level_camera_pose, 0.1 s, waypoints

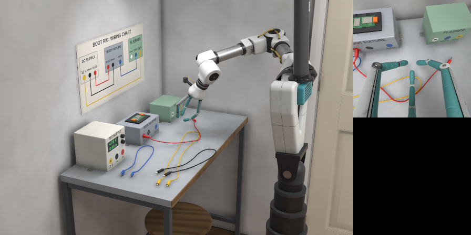R 21 831 2174, -44 85 30, 83 25 49, 28, tips 0 -21 199, 18 11 199, -18 10 199. Base. Camera 914, 0 36 93, 100 1 0
R505708794456585530583525549028t500500500i500500500m500500500 B500500500

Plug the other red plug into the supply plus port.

R512708809469589533593520532028i499500500m501500499
